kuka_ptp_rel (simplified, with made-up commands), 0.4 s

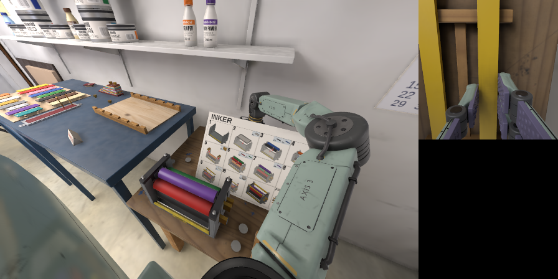R joints 16 114 -116 69 -57 76 -53, 833 164 855, 0 0 -100, 99 12 0, 20. Torso joints 615. Base. Head 32 39. Camera 229 45 1355, 65 41 -64, 53 -85 0

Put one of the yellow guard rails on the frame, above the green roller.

PTP_REL {A1 1.93, A2 -2.21, A3 13.97, A4 -3.51, A5 -7.71, A6 11.98, A7 1.44}
GRIP(0.0)
